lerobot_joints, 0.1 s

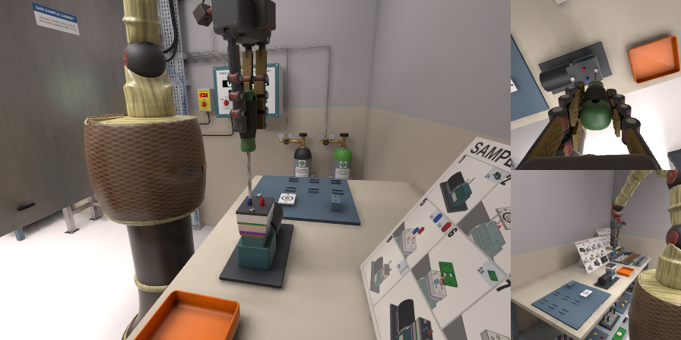R joints 53 15 31 81 0 53 -24, 398 -480 302, 0 1 -100, -48 -88 -1, 30. Torso joints 412. Camera 426 -908 336, -4 96 -28, 100 3 -3
{"j1.pos": 52.7, "j2.pos": 15.3, "j3.pos": 31.3, "j4.pos": 81.0, "j5.pos": 0.3, "j6.pos": 52.8, "j7.pos": -24.0, "grip.pos": 23, "t1.pos": 411.7}

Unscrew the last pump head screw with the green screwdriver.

{"j1.pos": 52.6, "j2.pos": 15.0, "j3.pos": 31.4, "j4.pos": 81.4, "j5.pos": 0.2, "j6.pos": 52.3, "j7.pos": 5.2, "grip.pos": 0, "t1.pos": 411.7}
